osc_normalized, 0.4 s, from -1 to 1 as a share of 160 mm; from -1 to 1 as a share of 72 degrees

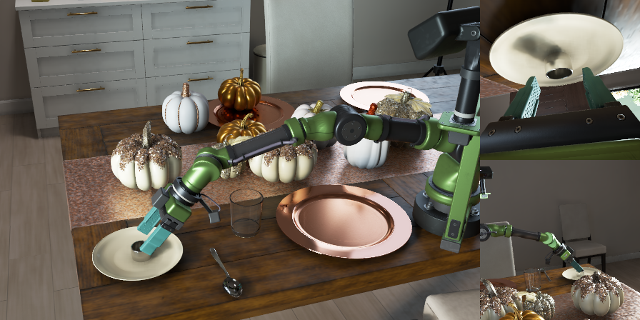R 572 482 815, 49 41 -77, -64 77 0, 68. Camera -71 1332 1552, 39 -80 -46, -89 -45 2

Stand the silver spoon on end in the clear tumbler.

[-0.241, -0.108, 0.137, 0.101, 0.252, -0.157, 0.28]
